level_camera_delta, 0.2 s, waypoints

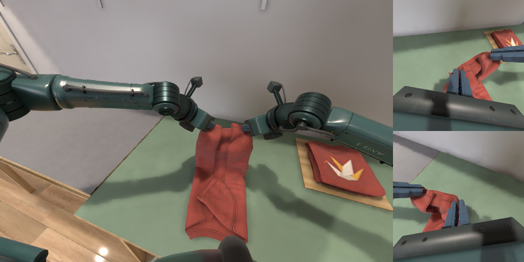R 165 317 409, -30 70 65, 91 -1 42, 5. L 43 317 426, 54 70 47, 66 -1 -75, 4. Base. Head 11 39. Camera 534, 0 63 78, 100 0 0

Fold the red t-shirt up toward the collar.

R499499494500498499495 L498499494501501500496 B500500500
